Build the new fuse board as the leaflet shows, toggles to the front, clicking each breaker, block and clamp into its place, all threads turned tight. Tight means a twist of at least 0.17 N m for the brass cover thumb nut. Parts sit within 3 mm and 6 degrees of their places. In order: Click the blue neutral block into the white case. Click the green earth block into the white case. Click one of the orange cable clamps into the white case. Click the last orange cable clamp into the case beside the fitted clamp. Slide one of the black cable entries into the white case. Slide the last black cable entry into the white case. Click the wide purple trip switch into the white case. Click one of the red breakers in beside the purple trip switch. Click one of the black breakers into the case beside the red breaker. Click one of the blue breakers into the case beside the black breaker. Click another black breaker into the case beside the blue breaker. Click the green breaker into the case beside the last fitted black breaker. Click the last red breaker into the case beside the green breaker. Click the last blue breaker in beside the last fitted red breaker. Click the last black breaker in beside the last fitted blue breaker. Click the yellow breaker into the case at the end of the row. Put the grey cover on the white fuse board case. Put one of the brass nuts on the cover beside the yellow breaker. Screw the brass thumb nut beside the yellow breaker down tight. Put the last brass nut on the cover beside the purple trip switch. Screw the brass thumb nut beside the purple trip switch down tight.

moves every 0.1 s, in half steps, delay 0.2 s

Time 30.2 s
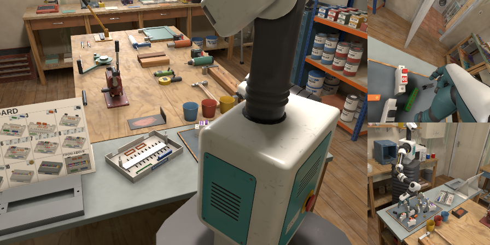C532 R594673540500600500600500503056t515498625i515595625m506544574r490540566l479539560e585623458

hold
R499510496
R499528496
R500550497
R500562497
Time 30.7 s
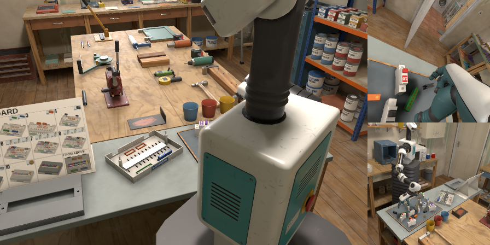C532 R594674539500600500600500503056t515498625i515595625m506544574r490540566l479539560e584623458

R498566497
R498562497
R498546497502500499500
R499532496
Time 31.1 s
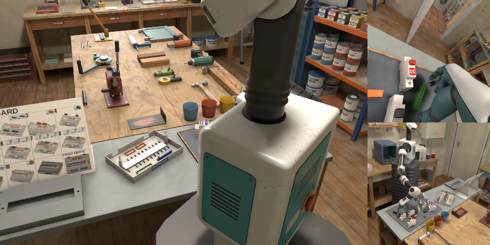C532 R594687540500600500600500503056t515498625i515595625m506544574r490540566l479539560e577628457

R500514497
hold
hold
hold
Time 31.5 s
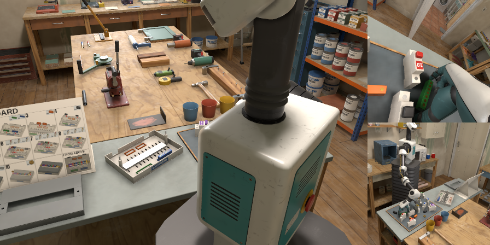C532 R594694540500600500600500503056t515498625i515595625m506544574r490540566l479539560e571630458

hold
hold
R499494496
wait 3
Rt501511500i500488500
hold
Rt500510500i500495500
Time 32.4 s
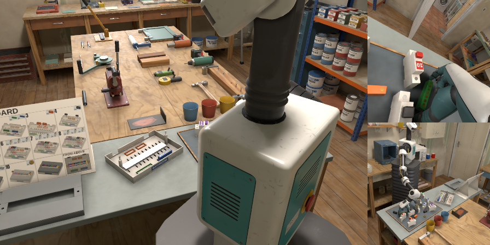C532 R594693540500600500600500503056t515498625i515594625m506544574r490540566l479539560e571630458

Rt500504500i501494500r500500499
Rt501521499i502476498m500500497r500500497l500500498
Rt502536494i503460492
R499484496t503543491i504457489m500500497r500500497l501500497
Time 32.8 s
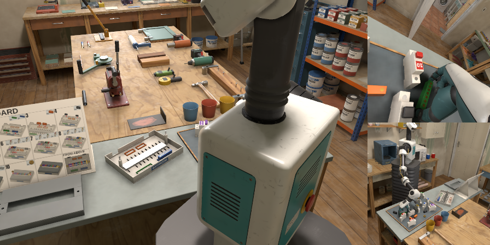C532 R594693540500600500600500503045t515506625i515587625m506544574r490540566l479539560e571630458

R499464496t503545490i505457488m500500497r500500497
R499438496m500500497r500500497l501500498
R499412496m500500497r500500497l500500498
R488400494500492500500t505543490m500500497r500500497l500500498
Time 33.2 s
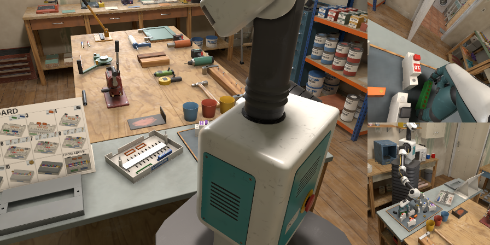C532 R594690540500600500600500503042t515507625i518585626m506544570r490540562l479539556e573630457

R467406489500476500500t506541491i500458489m500500497l500500498
R444432483500458500500t507540492i500459490m500500497r500501497l500501498
R426464479498442501500t506536494i500463492m500500497l500501498
R414490475498434501500t504533495i501467494m500501498l500501498
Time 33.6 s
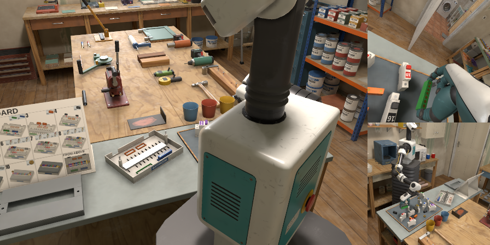C532 R590672539501600501599499513042t514507625i517585626m506544566r490540559l479540554e586624456

R409500476498432501500t502533495m500501498r499501499
R409500476498432501500l500501499
R411500475498430501500i504467494r500502499
R414500475500432500500
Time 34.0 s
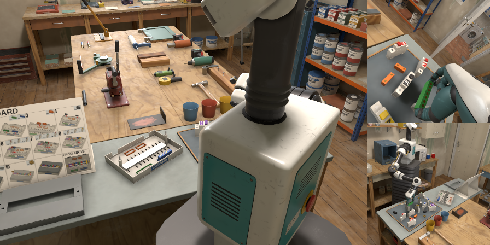C532 R574670535500600501584499554043t518507625i514585625m506545563r490541557l478541552e597619452

R414500475500432500500t500535494i504465493
R411500475498432501500
R413500474498432501500
R412500472500432503500
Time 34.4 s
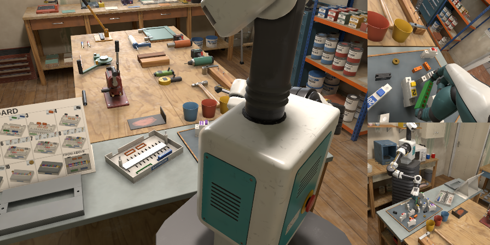C532 R557671530501600501550499586043t517507625i514585625m506545563r490542556l478542551e601618449

R413500471501432502500
R415500470501432502500
R415500470500432500500
R415500470500432500500
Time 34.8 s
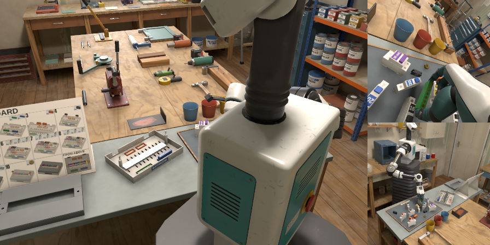C532 R540671525500600500505500600043t517507625i514585625m506545563r490542556l478542551e602620447

R415500470500434500500t500534494
R415500470498434501500
R415500467498432501500
R417500466501432502500
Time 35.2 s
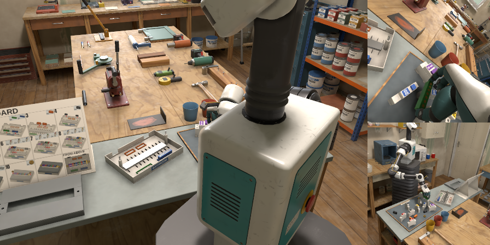C532 R524672519500600500460500592043t516507625i514585625m506545563r490542556l478542551e597628445

R416500464501432502500
R416500464500432500500
R417500463500432500500
R416498461500432500500t501533495i504466494
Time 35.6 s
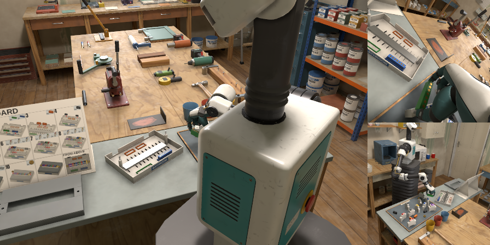C532 R507672512500600500423500564043t515506625i514585625m506545563r490542556l478542551e587637444

R419498462500432500500
R418498460500432500500
R418500460500432500500t501535494i503465492
R418500457500432500500
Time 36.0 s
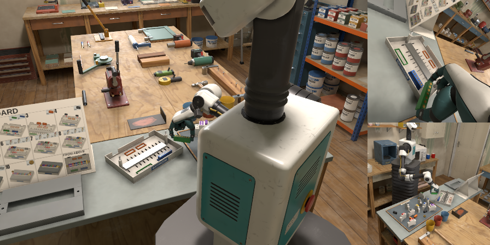C532 R491673505500600500403500523043t514506625i515585626m506545563r490542556l478542551e569643445

R420498456500432500500t502536494i503464492
R419498455500432500500
R419498455500432500500t503534495i504466494
R422504455500434500500
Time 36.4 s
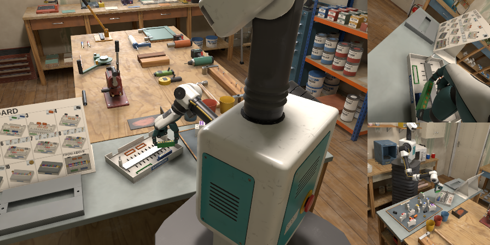C532 R475674497500600499403500476043t514506625i514585625m506545563r490542556l478542551e547645445

R423514457500434500500t502532495i504468494
R439536462500446500500t503534495i504466493
R463564475500468500500
R486576488500486500500
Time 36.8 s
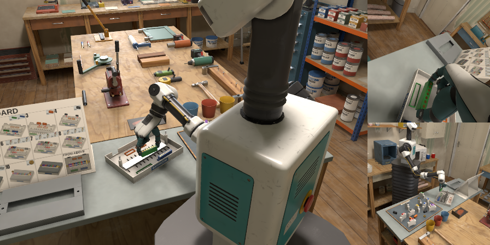C532 R459676489500600499423500436043t514507624i515585625m506545563r490542556l478542551e523640444

R499564496t503535494i503465492
R502536499
R502514499
hold
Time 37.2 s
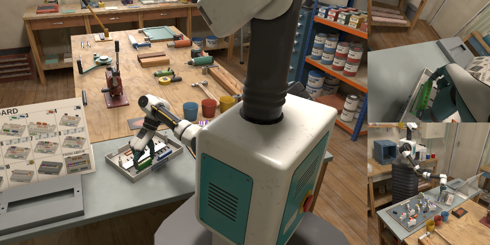C532 R456690487501600498430499428043t514506624i517585626m506545563r490543556l478542551e515636443

Rt503534495i501466493
hold
hold
R500496497t503533495i503468494
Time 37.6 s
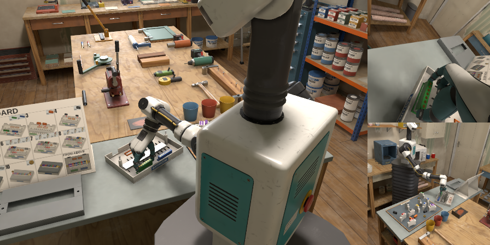C532 R456691487500600499430500428044t514506625i515584625m506545563r490543556l478542551e515636443

R500498497
hold
hold
R499496498t502532496i504469495
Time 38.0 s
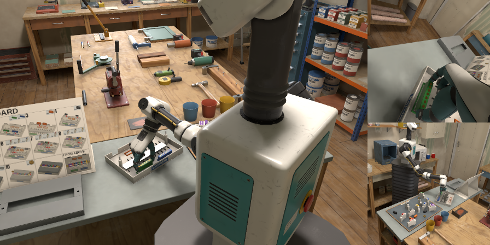C532 R456691487500600499430500428044t515506625i514584625m506545563r490543556l478542551e515636443

hold
hold
R502506496503500500500t502536494i503465493
R501514494t503539493i503462491
R501520494501502502500t503540492
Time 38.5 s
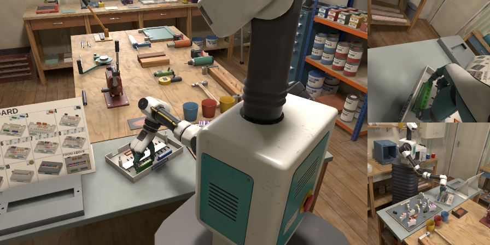C532 R456691487500600499430500428044t515506625i516584626m506545563r490543556l478542551e515636443

R499522496
R501528494t503539493i504463492
R503532493t504537494i504465493
R504526492t503534495i503467493
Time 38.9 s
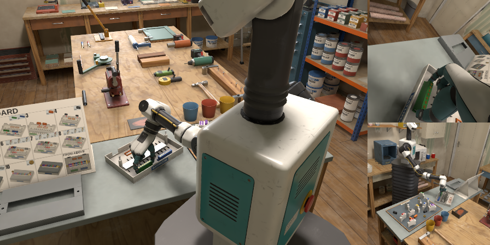C532 R455694487499600500430500429044t515506624i515584625m506545563r490543556l478542551e515636443

Rt502532495i502469494
Rt502531496i503470495
Rt503529497i504473496
Rt503527498i503476497
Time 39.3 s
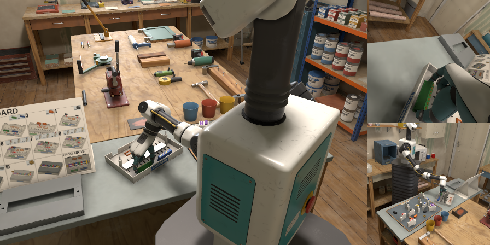C532 R455695487499600501430500429044t514505624i514583625m506545563r490543556l478542551e514635443

R505520494t502524499i502478498
R505510494
R504500495
R504492495t503529497i503474496
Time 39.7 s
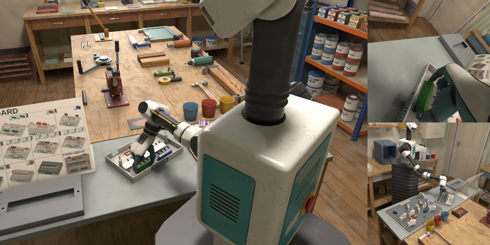C532 R455695487499600501430500429045t514505624i514583625m506545563r490543556l478542551e514636443

R502488496t503535495i504467493
Rt504539494i505463492
Rt503538494
Rt503537494i503464492
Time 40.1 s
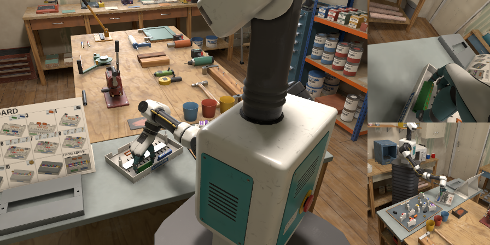C532 R455694487500600500430500429044t514505624i514584625m506545563r490543556l478542551e515636443

Ri502465492
R500494497
R502486496t504536495i503466493
R504480495
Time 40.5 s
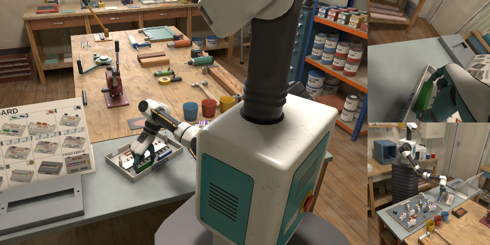C532 R455694487500600500430500429044t514505624i516583625m506545563r490543556l478542551e515636443

Rt504535495i501468493
R502492496
hold
Rt503534495i505469494
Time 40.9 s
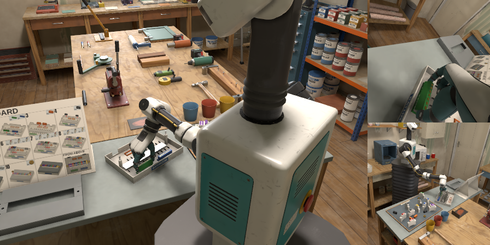C532 R456691487499600500430500429044t514505624i515583625m506545563r490543556l478542551e516637443

Rt502532496i505470495
R500498497506500505500t501531496i504471495
R503498493516498513500t501532496
R504500492525498521500t502533496i503469494
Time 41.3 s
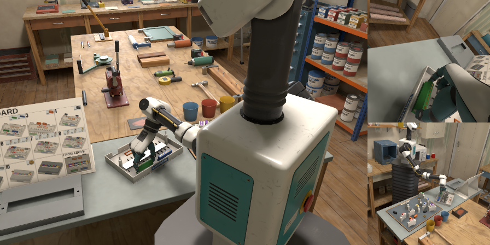C532 R456691487500600500430500429044t515505624i515583625m506545563r490543556l478542551e516637443

R506502491528498526500
R504506492523500523500
R503512493515500514500
R499516496507500507500t502534495i502468493
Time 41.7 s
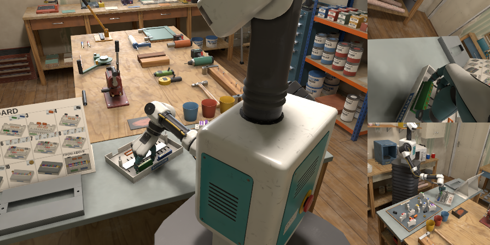C532 R456692487487598514430501428044t515505624i516583625m506545563r490543556l478542551e524645437

R499520496
R499524496
R502528496t502533496i504470495
R504528495t503531496i505472495
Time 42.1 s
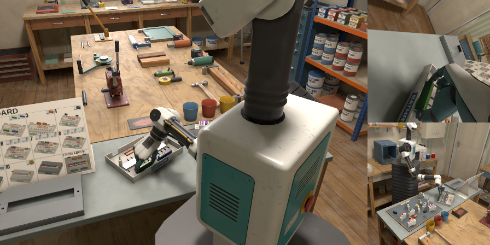C532 R456694487480596521430501429044t515505624i514583625m506545563r490543556l478542551e527649434

Rt503530497i504474496
R502522496t503528498i504475497
Ri504476497
Rt503527498i504477497
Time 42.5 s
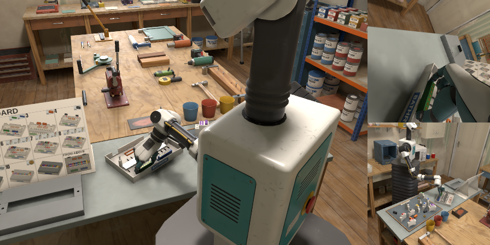C532 R456696487479595522430501429045t513504624i513583625m506545563r490543556l478542551e528649433

Rt503529498i504476497
R502512496t503531497i504474496
R500504497i504473496
R500496497t503532497
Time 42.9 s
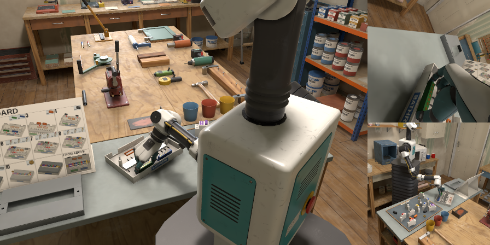C532 R456696487479595522430501429045t513504624i514583625m506545563r490543556l478542551e528649433

R500488497
hold
Rt502534496i503469494
Rt503537494i504465492
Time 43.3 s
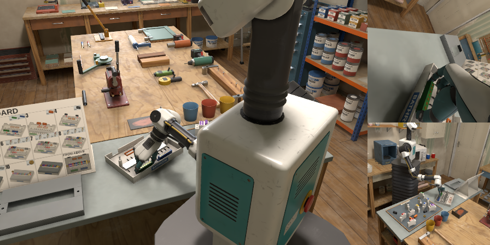C532 R456695487480596521430501429045t514505624i514583625m506545563r490543556l478542551e528649433

Rt502538494i504464492
R499490496
Rt501520499i502481498
R499492496t500501500i500501500
R499494496t500498500i500503500
R501496494t500497500i500504500
Rt500494500i500510500m500499503r500499502l500499501
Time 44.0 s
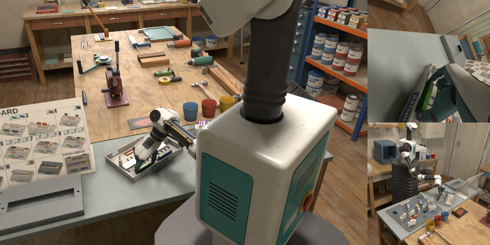C532 R456695487480596521430501429047t515503624i515584625m506545563r490543556l478542551e528649433

Rt500495500i500508500m500499507r500497503l500499504
R500492500t500498500m500498507r500498506l500499503
R500480500t500502500m500500506r500499504l501499505
R502462499m500500505r500500503l500500503
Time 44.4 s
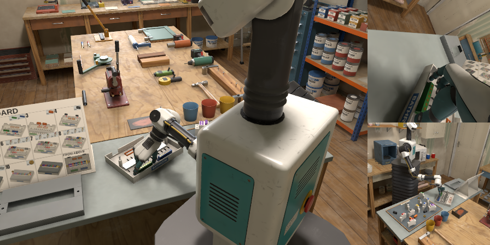C532 R456695486480596521430501429057t514497624i514594625m506544567r490540559l478540554e527649433

R500444497t501502500r500500502l500500503
R500428497r500500502
R500420497r500500502
R500428497m500500501r500500502l501500501
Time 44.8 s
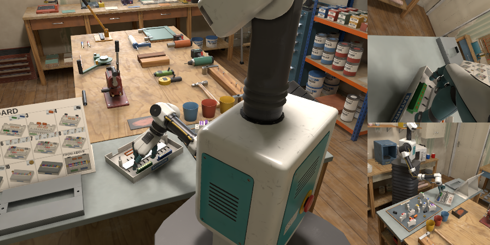C532 R456687487480596521430501429054t515499624i514594625m506543573r490540563l478540558e528648434

R500444497r500500502l501499502
R500466497l500499501
R499482498l500499501
hold
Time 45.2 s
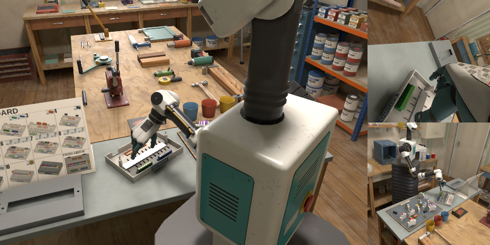C532 R456675486480596521430501429054t515500624i514594625m506543574r490540566l479539559e527647436

hold
hold
B502496500
B508485500
B516472499
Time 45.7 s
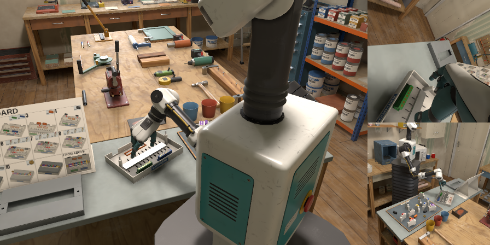C532 R455673487481596521430501429054t515500624i514594625m506543574r490540566l479539560e527646437

B521463499
B523460499
B520465500
B513477500
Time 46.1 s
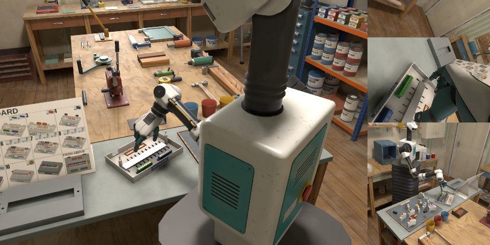C532 R458673497481596521430502429054t515500624i514594625m506543574r490540566l479539560e530646449

hold
hold
hold
R502498499
